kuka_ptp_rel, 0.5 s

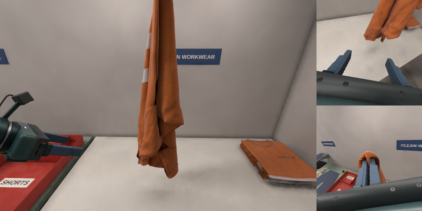R joints 148 14 -110 59 -61 38 19, 580 7 1636, 82 54 -18, 55 -84 0, 5. L joints 123 91 -106 130 -82 52 7, 428 266 1221, 62 -48 -62, -58 -81 5, 81. Torso joints 500. Base. Head 3 22. Camera 122 5 1466, 93 5 -37, 5 -100 0

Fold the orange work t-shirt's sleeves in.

R: PTP_REL {A1 6.36, A2 -4.47, A3 -10.94, A4 2.76, A5 -9.66, A6 1.34, A7 20.08}
R: GRIP(2.6)
L: PTP_REL {A1 -4.05, A2 0.34, A3 -2.59, A4 4.61, A5 -6.88, A6 -11.55, A7 2.29}
